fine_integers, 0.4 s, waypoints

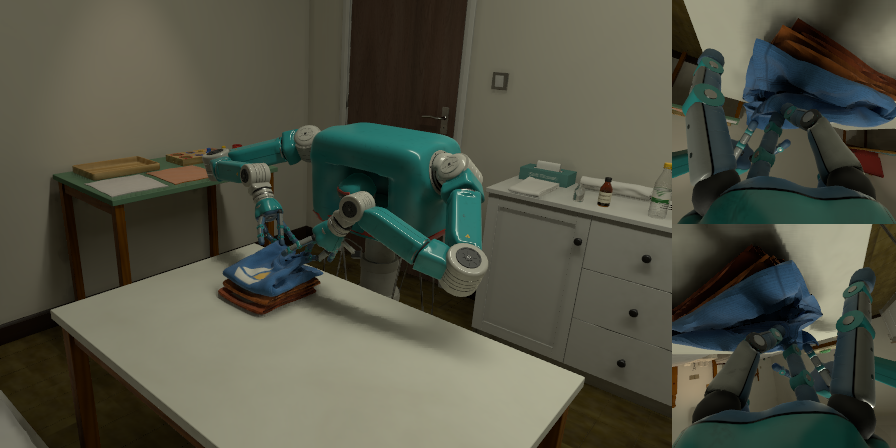R 357 -87 106, 15 64 -75, -30 75 59, 0, tips 0 -7 126, 81 0 120, 0 6 128, -75 0 122. L 366 41 105, 14 -63 -76, 34 75 -56, 0, tips 0 5 125, 76 0 122, 0 -7 128, -76 0 122. Base. Camera 1292 971 655, -70 -63 -33, -68 73 3
35689,-8719,10624,-3426,27126,9645,28,0,-750,12616,8085,0,12009,0,619,12780,-7533,0,12164,36599,4057,10466,4108,27084,-9420,0,0,485,12490,7567,0,12198,0,-740,12797,-7552,0,12213,0,0,0

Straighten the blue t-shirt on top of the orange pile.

35542,-9555,10677,-3451,26892,10856,0,0,1546,11182,8468,0,11741,0,-2701,10672,-7543,0,12146,36390,4654,10524,4161,26896,-10547,0,0,-1576,11108,7616,0,12154,0,2603,10596,-7543,0,12220,-1,0,0
